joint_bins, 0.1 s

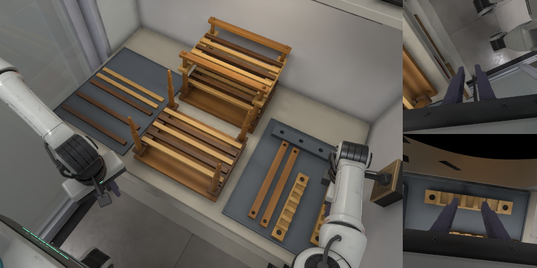R joints 95 37 -120 42 -83 77 -85, 600 -492 59, -1 -26 -96, -100 0 1, 53. L joints 106 23 -107 127 -84 73 -8, 300 60 98, 0 0 -100, -95 32 0, 24. Torso joints 341. Base. Camera 196 -247 846, 46 22 -86, 49 -87 4

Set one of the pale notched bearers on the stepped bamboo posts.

124 127 128 125 128 125 127 105 128 128 128 128 128 128 128 47 128 128 128 128
